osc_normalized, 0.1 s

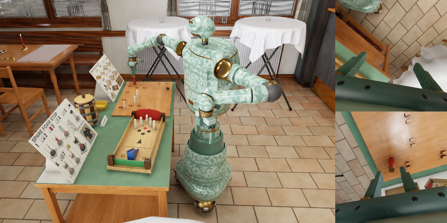R 283 -736 112, 1 0 -100, 58 81 0, 40. L 336 422 199, 0 0 -100, 0 100 0, 110. Base. Camera 957 1257 942, -39 -77 -51, -89 46 -2

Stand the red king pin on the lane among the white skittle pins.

[0.000, 0.000, -0.024, 0.000, 0.000, 0.000, 0.27, 0.000, 0.000, 0.000, 0.000, 0.000, 0.000, -1.00, 0.000, 0.000, 0.000]
